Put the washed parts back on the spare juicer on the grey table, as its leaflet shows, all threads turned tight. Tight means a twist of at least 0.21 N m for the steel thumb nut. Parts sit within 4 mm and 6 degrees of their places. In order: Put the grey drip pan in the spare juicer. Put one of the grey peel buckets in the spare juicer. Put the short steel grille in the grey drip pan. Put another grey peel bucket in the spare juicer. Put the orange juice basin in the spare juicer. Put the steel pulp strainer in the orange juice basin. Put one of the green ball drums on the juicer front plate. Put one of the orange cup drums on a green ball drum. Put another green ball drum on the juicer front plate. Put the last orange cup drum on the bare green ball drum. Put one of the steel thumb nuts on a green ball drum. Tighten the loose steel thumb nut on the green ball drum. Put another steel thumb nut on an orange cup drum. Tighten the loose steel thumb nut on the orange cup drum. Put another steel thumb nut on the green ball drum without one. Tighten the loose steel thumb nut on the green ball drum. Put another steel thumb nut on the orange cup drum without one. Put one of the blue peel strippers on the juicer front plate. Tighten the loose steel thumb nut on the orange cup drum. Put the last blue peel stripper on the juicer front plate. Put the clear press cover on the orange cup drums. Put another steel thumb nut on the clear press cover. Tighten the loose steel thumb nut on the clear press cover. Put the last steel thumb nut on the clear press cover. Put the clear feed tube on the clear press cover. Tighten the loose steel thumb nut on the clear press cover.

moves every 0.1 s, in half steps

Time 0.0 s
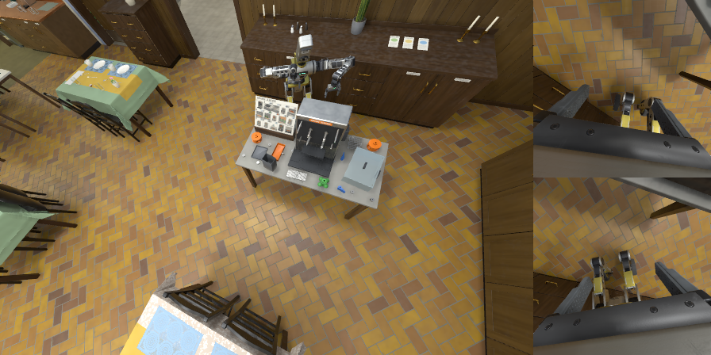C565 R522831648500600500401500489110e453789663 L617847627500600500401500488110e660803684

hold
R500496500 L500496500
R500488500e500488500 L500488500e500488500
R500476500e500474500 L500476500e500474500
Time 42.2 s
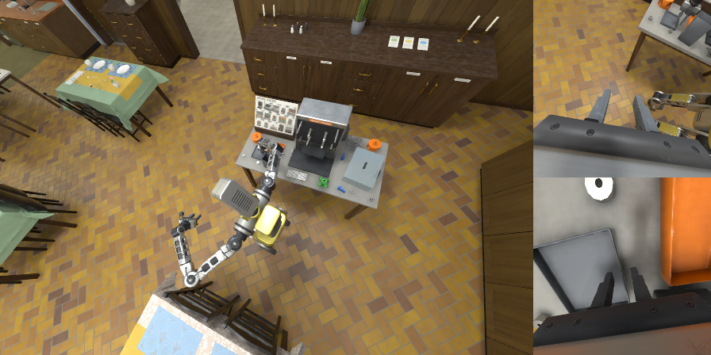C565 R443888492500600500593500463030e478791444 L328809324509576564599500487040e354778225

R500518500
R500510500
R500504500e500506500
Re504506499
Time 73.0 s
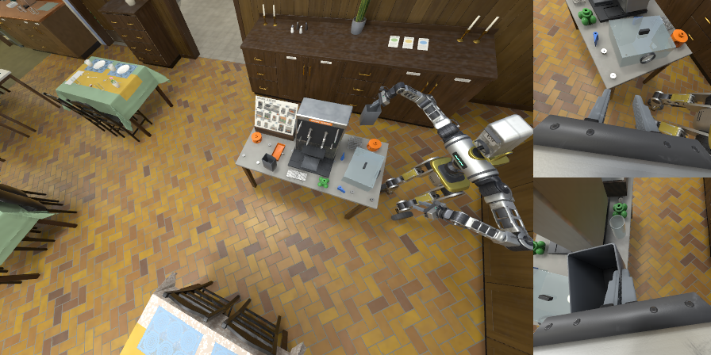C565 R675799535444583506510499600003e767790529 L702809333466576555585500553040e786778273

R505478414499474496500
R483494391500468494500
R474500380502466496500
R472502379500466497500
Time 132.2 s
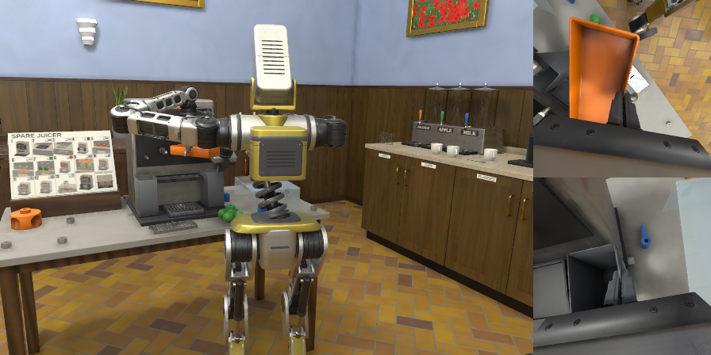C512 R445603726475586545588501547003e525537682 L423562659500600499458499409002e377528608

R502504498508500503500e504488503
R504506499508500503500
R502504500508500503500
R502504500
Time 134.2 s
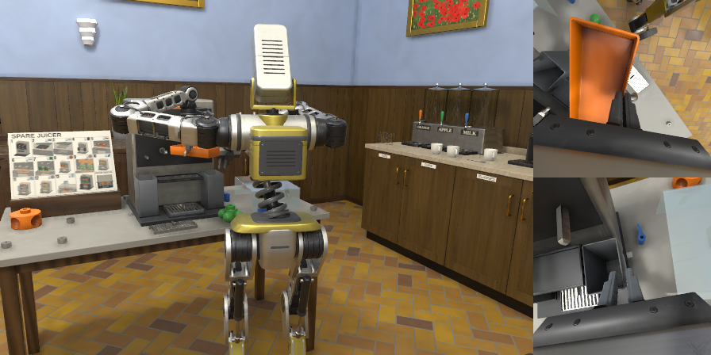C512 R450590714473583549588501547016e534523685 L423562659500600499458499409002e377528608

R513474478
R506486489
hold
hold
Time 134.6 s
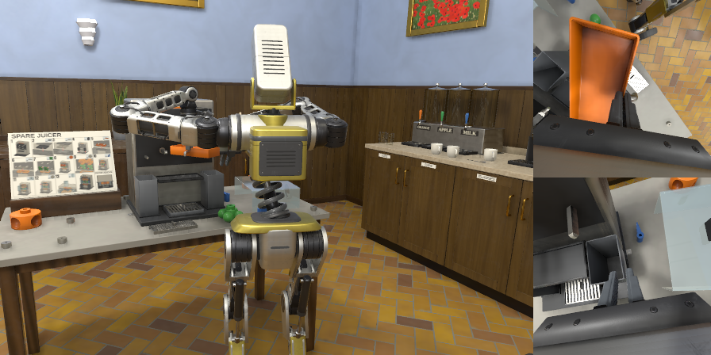C512 R452586711473583549588501547016e536520685 L423562659500600499458499409002e377528608

R500502500
hold
hold
R520496503502498500524
R544492506502494500500
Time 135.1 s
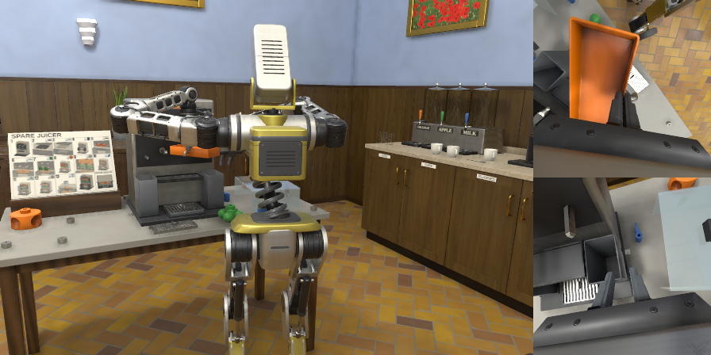C512 R455586711473583549588500548039e538520685 L423562659500600499458499409002e377528608

R573486511502490502500
R593480514502488502500e605474512 L502500502500498500500
R605478514504488503500e617474503 L503506507500486500500
R607478514504488503500e622482494 L504516513500470500500
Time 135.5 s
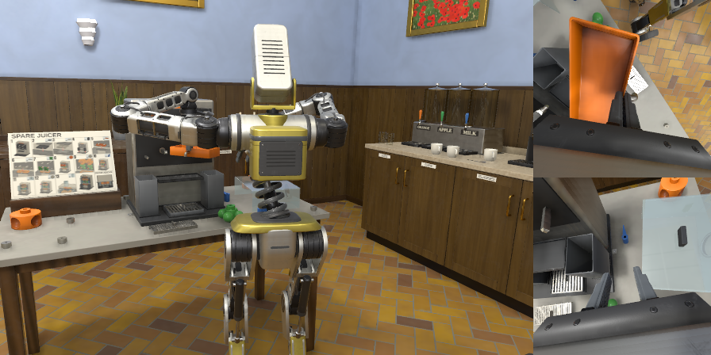C512 R476582714467581549583501555040e559515688 L423563660500600499465499406002e377528609

R609480514504488503500e624488484 L509528522500450500500
R609478516504488501500 L512538528500432500500
R611478516504488501500 L512542530500426500500
R609480516504488503500 L507546531500426500500
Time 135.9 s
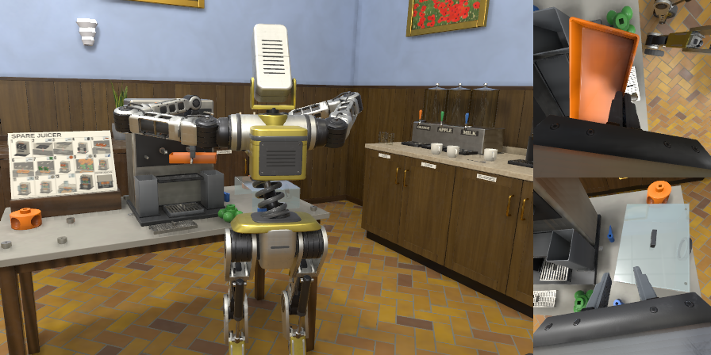C512 R500577718461579548578501563040e587514682 L426571666501600499515499401002e378529613

R607480514504488503500e610508441 L495556534502438500500
R601480513504490501500 L479566533502452500500
R577482511504492501500 L464568535500470498500
R553490508502494500500 L456564538500484500500
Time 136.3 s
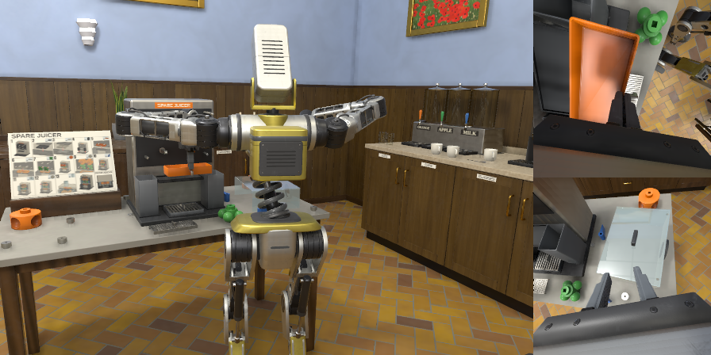C512 R519573720456577547573500569040e608517669 L420586674502600499545498411002e378533615

R525496506 L457542544
R508498501 L464518549502498500500
L470504552
R500500500 L474500551
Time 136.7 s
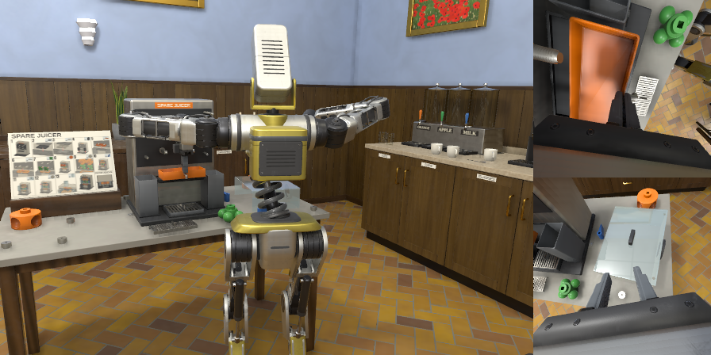C512 R522572720456577547572500569040e611518667 L412590685502600499547499412002e379535620

L480498539e510492528
L486498526
L494498513
hold
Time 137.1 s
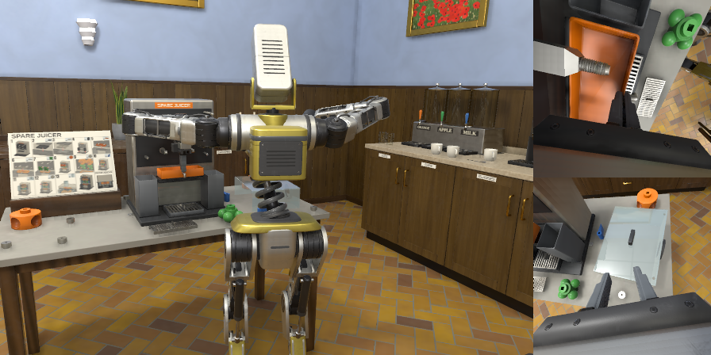C512 R521572720456577547572500569040e611518667 L410590690501600499547499412002e381534624

hold
hold
L496498501498500500500
L493498505
L491498509494500501500
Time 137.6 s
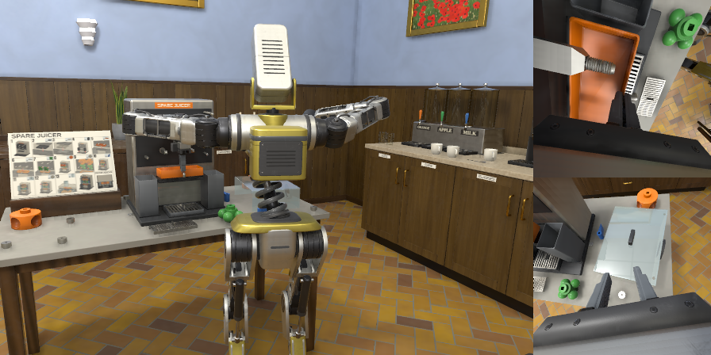C512 R521572720456577547572500569040e611518667 L409590691502600499547498412002e381534625

L491498509492502501500
L490500511494502499500
L491502509494500499500
L493502505
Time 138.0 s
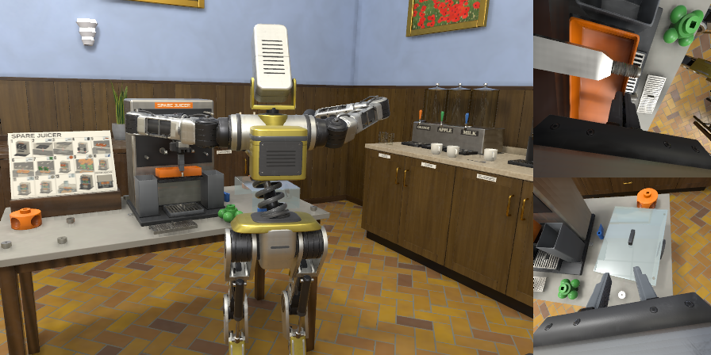C512 R521572720456577547572500569040e611518667 L407590693502600493546493412002e382534628

L498504502
R500500500 L502504502
L506504503
L507502505
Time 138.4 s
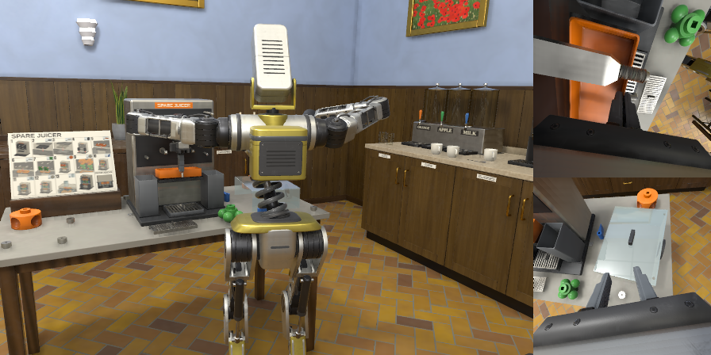C512 R521572720456577547572500569040e611518667 L407591693502600492546492412002e383534629

L510502503
L506502503500500498500
L502502500503500496500
L500502502503500496500
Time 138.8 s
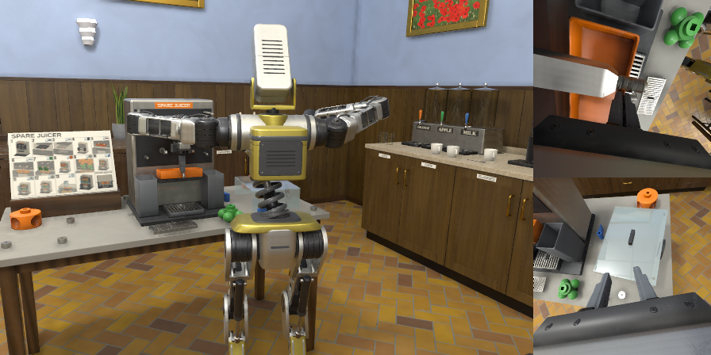C512 R521572720456577547572500569040e611518667 L408592694503600493546492412002e383534629

L497502504503500496500
L495500507
L495500509
L497502506502500500500
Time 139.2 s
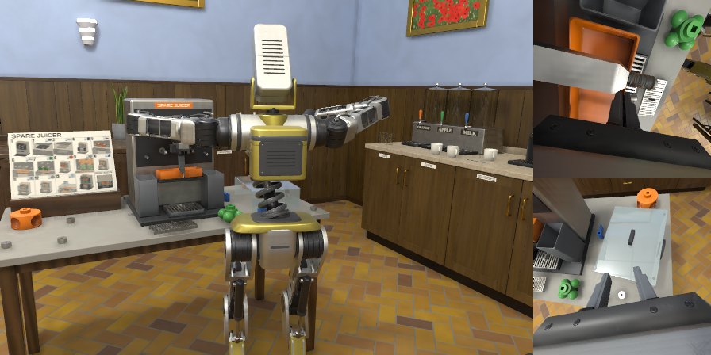C512 R521572720456577547572500569040e611518667 L407592695504600494546493412002e383534630

L500506502504500503500
L500508500508500503500
L502508498508500503500
L502506498506500501500
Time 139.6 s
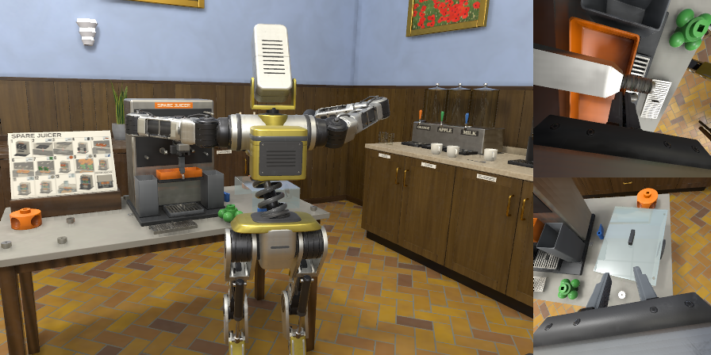C512 R521572720456577547572500569040e611518667 L407593695501600499546498411002e382535628

L500504498504500501500
hold
L500502500
hold
hold
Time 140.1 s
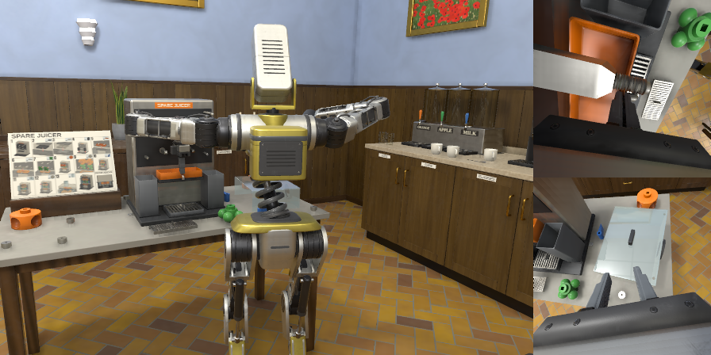C512 R522572720456577547572500569040e611518667 L407594695500600500546500411002e382535627

L500502500500500498512
hold
L500502500
hold
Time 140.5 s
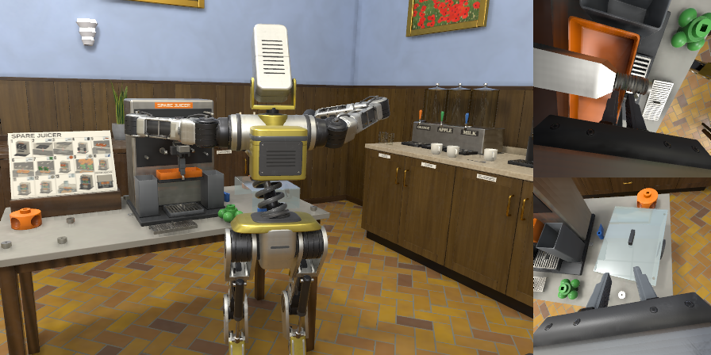C512 R521572720456577547572500569040e611518667 L407594695501600500546500411014e382535627

L500494500
L500488500
L505480491
L512476475
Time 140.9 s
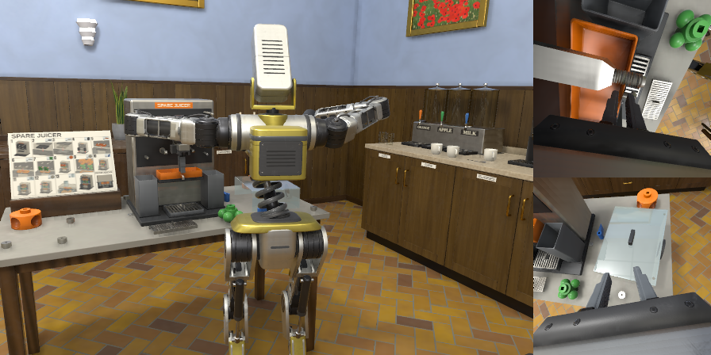C512 R521572720456577547572500569040e611518667 L408592694501600500546500411014e382535626

L520480459
L531488440
L542492437502496498500
L552490451507490495500e491494466
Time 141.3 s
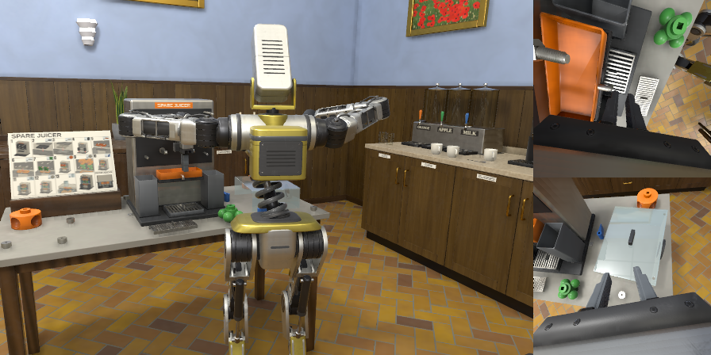C512 R521572720456577547572500569040e611518667 L415588683502600502547501412014e379534619

L563484481518480488526
L578474518529468482500
L589468543534460475500
L593462556537456467500
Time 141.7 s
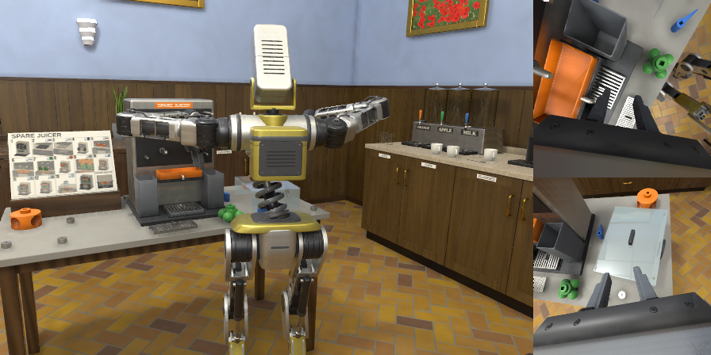C512 R521572720456577547572500569040e611518667 L431583684511597522566510426040e378533617

L592460558538456463500
L591460556536458461500e508498527
L580464550532464464500e510496530
L559474537522476471500
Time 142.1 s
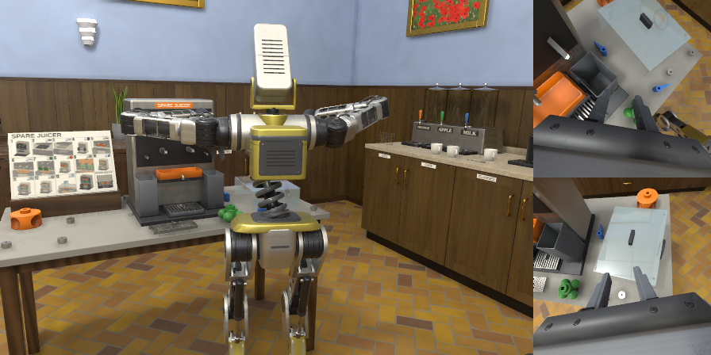C512 R521572720456577547572500569040e611518667 L450575696524582552588505452040e380533623

L535484521513486482500
L513492508
hold
hold
hold
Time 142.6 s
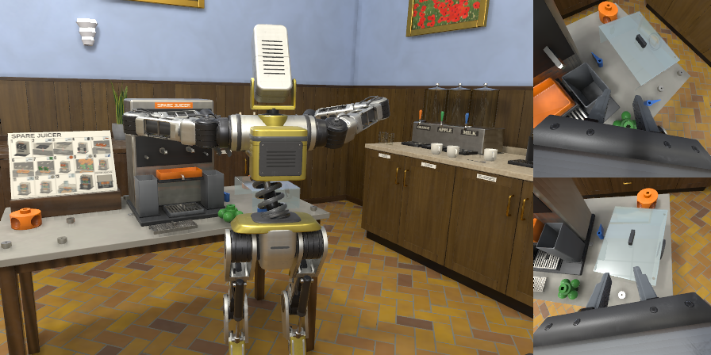C512 R521572720456577547572500569040e611518667 L455572699527577558591500458040e381533625

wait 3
L498502500
hold
L500500500
hold
B499500501
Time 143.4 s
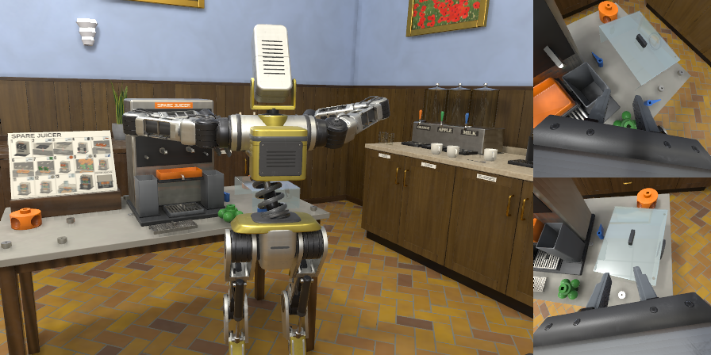C512 R521572720456577547572500569040e611518667 L455573699527577558591500458040e381533625

B497500508
B493500520
R498500500 B489500535
L498500498 B484499548
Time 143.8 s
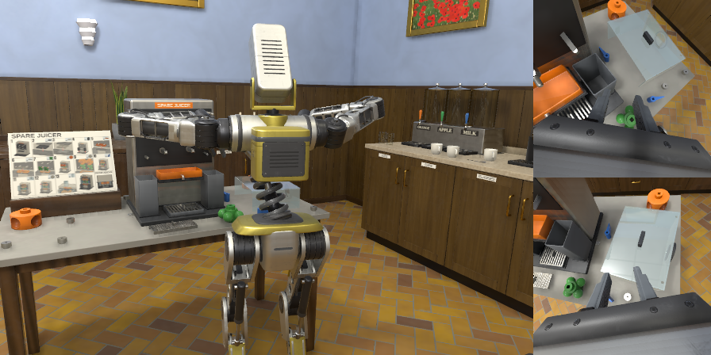C512 R512573718452577543567500575040e607518670 L447573691522577560594500465040e380533615

R498500500500498500500 L496500497 B480499558
R498498498 B478499565
R498498498 B477498569
B476498571
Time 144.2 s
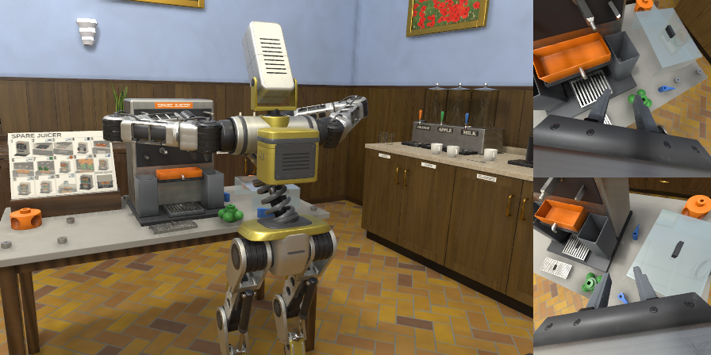C512 R490572706444577532549500587040e593518679 L431573667510577563599500484040e381534580

B477499570
B479499565
L500500500500498500500 B481499557
L502500502 B484499547
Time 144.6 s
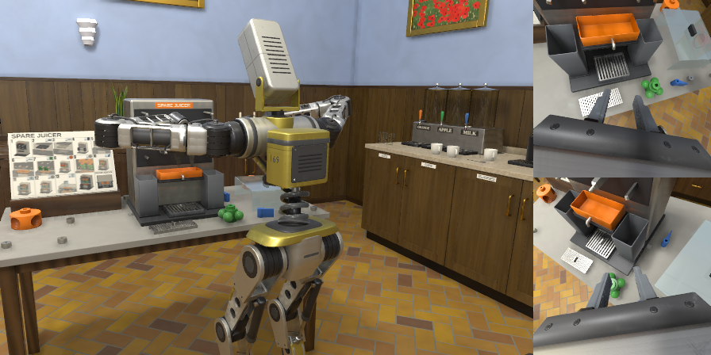C512 R471572692439577521532500595040e577518685 L421573642497577564600500504040e389534546

B489499534
R502500502 B494500520
L499502504500502500500
R502502502
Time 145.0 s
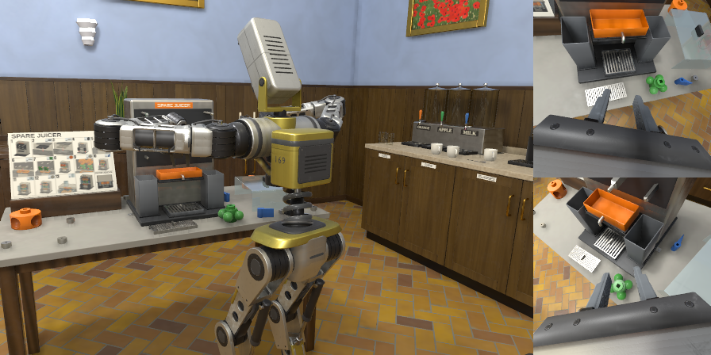C512 R467572688438577518527500596040e571518687 L420573636494576564600500509040e393534535

hold
hold
R500498498500502500500
hold
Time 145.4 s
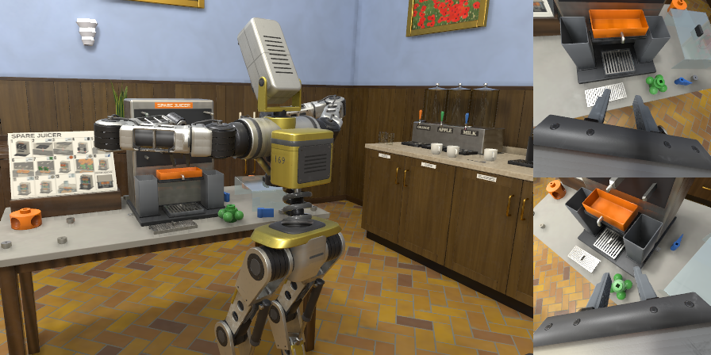C512 R467572688438577518528500596040e572518687 L420573636494577564600500509040e393534535

R500500500
hold
hold
R500500500 L498518500502494500490
L496542499504488503500
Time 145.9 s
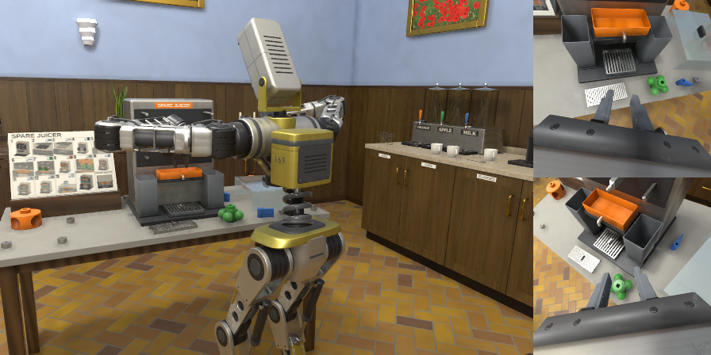C512 R467572688438577518528500596040e572518687 L419576636492576565599500512030e393534535

L492570497508482503500
L492590497510476503500
L491600495512472504500
L491602495513472506500
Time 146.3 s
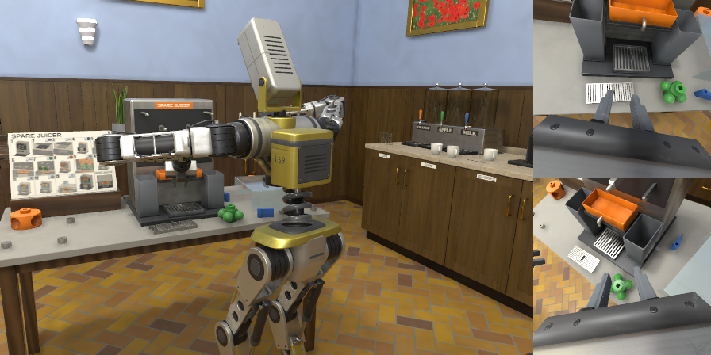C512 R467572688438577518528500596040e572518687 L417596635478571567595502530030e393544537

L491602495515472506500e508566517
L490600497516474504500e513568520
L490594502516476504500e513566520
L487586508512482504500
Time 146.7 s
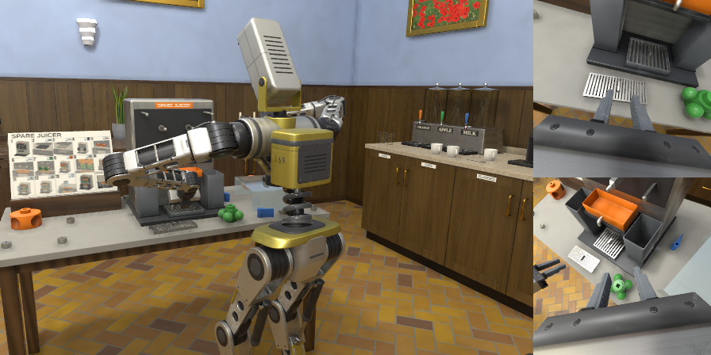C512 R467572688438577518528500596040e572518687 L415617635463562569588500547030e396559541

L483568522508490503500
L481552530504494501500
L484536526
L487524518
